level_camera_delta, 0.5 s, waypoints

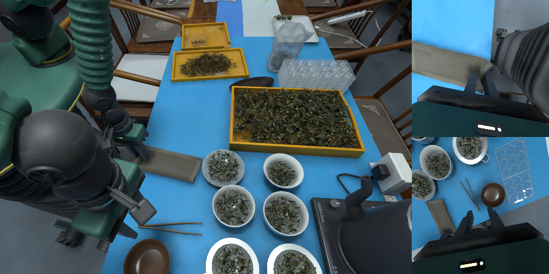R -155 429 117, 0 100 -1, -28 -1 -96, 40. L -235 593 368, 11 99 -3, -96 12 27, 19. Base. Camera 1358, -3 80 60, 100 4 0

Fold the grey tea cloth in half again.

R500500500 L503503500500500500487 B500500500
